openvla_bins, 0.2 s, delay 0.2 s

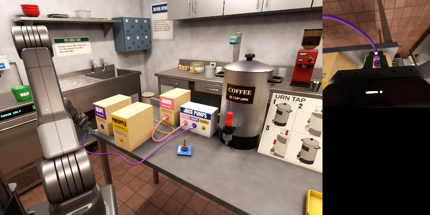R -401 135 1030, 36 62 70, -78 -21 59, 17. Camera 1396, -4 -92 -38

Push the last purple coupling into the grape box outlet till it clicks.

160 107 163 141 131 119 20
